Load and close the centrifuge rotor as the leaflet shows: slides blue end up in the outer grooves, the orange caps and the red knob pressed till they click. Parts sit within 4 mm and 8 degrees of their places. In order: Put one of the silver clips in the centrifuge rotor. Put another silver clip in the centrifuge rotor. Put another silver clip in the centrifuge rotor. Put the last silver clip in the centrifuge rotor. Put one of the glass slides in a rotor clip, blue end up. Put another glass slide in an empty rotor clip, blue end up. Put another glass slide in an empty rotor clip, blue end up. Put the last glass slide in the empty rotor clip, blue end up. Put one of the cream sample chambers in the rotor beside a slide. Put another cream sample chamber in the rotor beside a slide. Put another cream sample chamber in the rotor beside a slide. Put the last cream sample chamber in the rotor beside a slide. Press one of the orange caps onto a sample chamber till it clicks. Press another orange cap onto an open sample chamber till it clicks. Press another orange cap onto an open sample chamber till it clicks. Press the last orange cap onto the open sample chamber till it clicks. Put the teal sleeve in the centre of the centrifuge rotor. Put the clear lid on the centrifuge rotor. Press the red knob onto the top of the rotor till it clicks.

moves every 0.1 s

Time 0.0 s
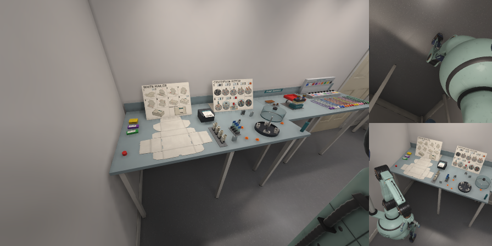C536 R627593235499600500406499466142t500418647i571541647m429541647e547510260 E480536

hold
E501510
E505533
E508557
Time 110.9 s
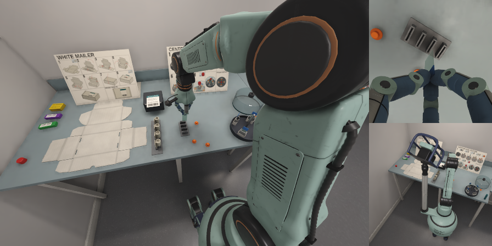C553 R501612357500600501479499598000t500492646i506504646m494504646e535512286 E483553

R553473493499490500500
R563484491499488499500
R565491490499487499500t500509496m509492494
R565495491500486499500
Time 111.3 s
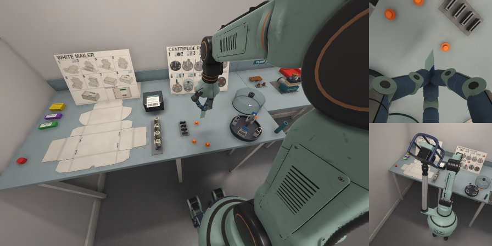C553 R526603353499600500462500593000t500492646i506504646m494504646e543507275 E483553

R566497491500486499500
R568499490500486499500
R568501490499487498500
R567503491499487498500
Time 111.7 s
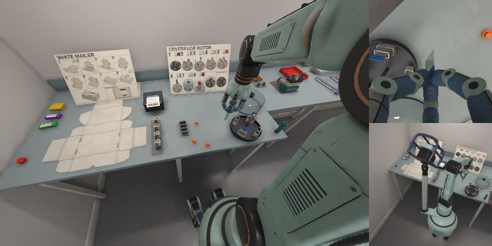C553 R554602349499600500444500583000t500492647i506504646m494504646e546506270 E483553

R567505491500486498500t500509495i493492495m509491493
R568508491500486498500
R566511490500487498500
R559515492499488498500
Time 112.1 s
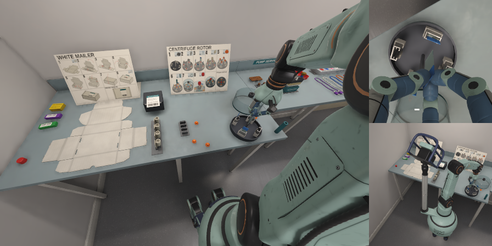C553 R583605345500600500429500570000t500491647i506504646m494504646e550507273 E483553

R551519493499490499500
R536520495500493499500
R520518497500496498500
R509512499
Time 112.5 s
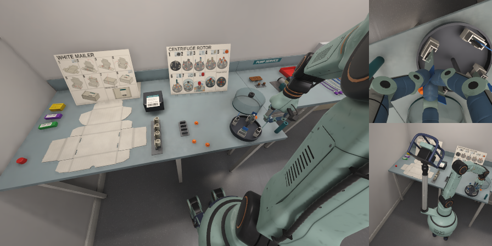C553 R599613343501600499421501562000t500491647i506504646m494504646e555509279 E483553

hold
R500501500500500500500
hold
Ri494493496
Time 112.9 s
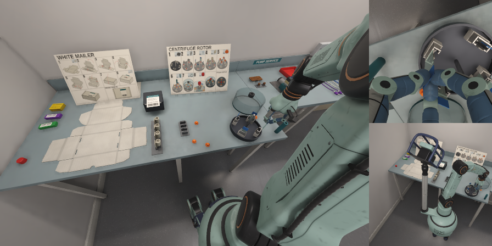C553 R599614343501600499421501561000t500491647i507504646m494504646e556509280 E483553

hold
R499501501
R498503502500499501500
R498505502500499502500
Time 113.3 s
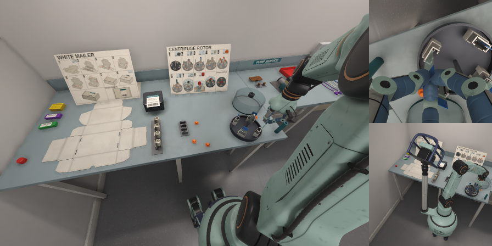C553 R599615343500600499421501561000t500491647i507504646m494504646e556509281 E483553

R499505501
R500506501
R500506500
R500506500
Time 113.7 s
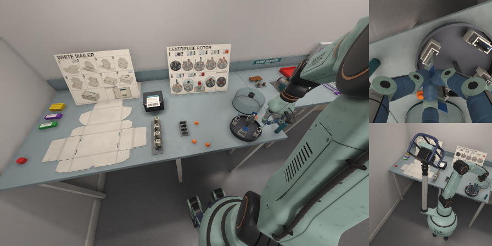C553 R599617343500600499421500561000t500491647i507504646m494504646e557510282 E483553

R500506500
R500506500
R500505500t500510495i495493496m508491494
R500505500
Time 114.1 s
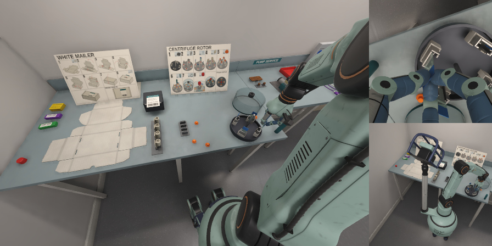C553 R599620343499600499421500561000t500491647i507504646m494504646e558510283 E483553

R500506500
R500506500
R500506500
R500506500
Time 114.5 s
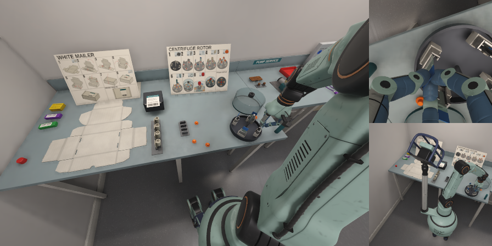C553 R599622343499600499421500561000t500491647i507504646m494503646e558511284 E483553

R500505500
R500505500
R500506500
R500506500
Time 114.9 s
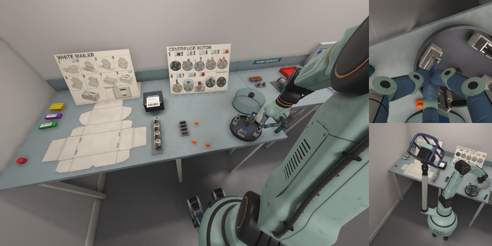C553 R599625343499600499421500561000t500491647i507504646m494503646e559511285 E483553

R500505500
R500504500
hold
hold
R500500500
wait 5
Rt500505497i498496498m504495497
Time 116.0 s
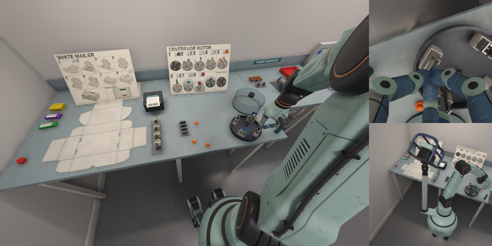C553 R599626343499600499421500561000t500491647i507504646m494504646e559512286 E483553

Rt500499500i499500500m501500500
Rt500498500i502501500m498501500
Rt500496500i504502500m496502500
Rt500490500i509505500m491505500
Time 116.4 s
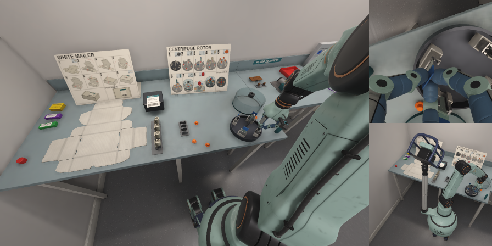C553 R599626343499600499421500561006t500487647i509505646m491505646e559512286 E483553

Rt500485499i514508500m485508500
Rt500489500i511506500m488507500
Rt500495500m493504500
hold
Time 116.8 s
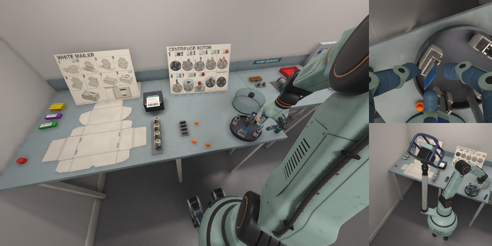C553 R599626343499600499421500561033t500475647i521512646m479512646e559512286 E483553

hold
R500494500
R500483500
R490474498500499499500
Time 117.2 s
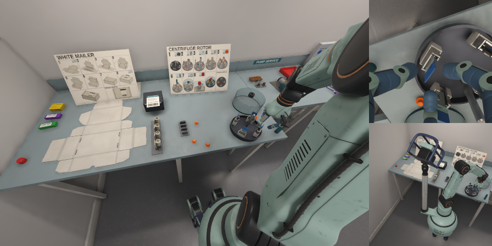C553 R598621343500600499421500561034t500475647i522512647m478512646e558511284 E483553

R472469496501496498500
R454472494502493497500
R443481491502490496500
R437488490502489496500
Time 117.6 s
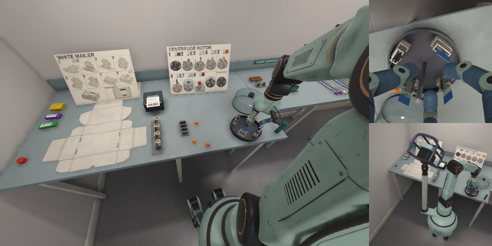C553 R578611340506600503414503551034t500475647i522512647m478512646e548506270 E483553

R437492491503490496500
R436495491503490496500
R437497491503490497500
R435498491503489497500
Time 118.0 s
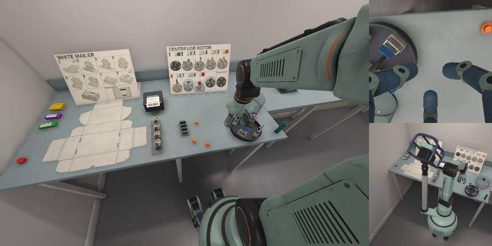C553 R554609337511599508408507539034t500475647i522512647m478512646e545504257 E483553

R435499490503489497500
R436500490504489497500
R436501491504490498500
R436503491504490498500
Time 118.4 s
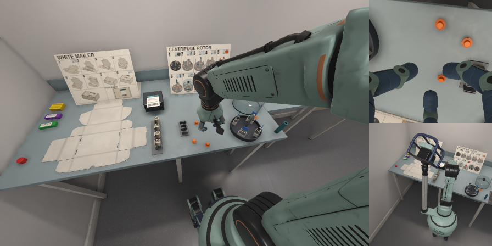C553 R523608332516597517403511523034t500475647i522512647m478512646e549503255 E483553

R435504490504489498500
R435506490504489498500
R435507490504489498500
R436509491504490498500
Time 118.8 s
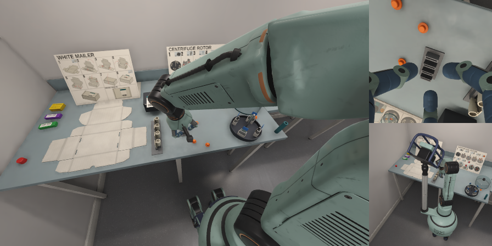C553 R495610328517595526401515507034t500475647i522512647m478512646e544505264 E483553

R436512491504490498500
R441515491504490499500
R449517492504491499500
R462518494503493499500
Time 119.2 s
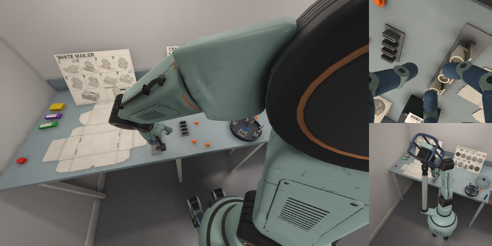C553 R472617325516593534402518495034t500475647i522512647m478512646e528509272 E483553

R476518497502496500500
R489514499501498501500
R496507500500499501500
hold
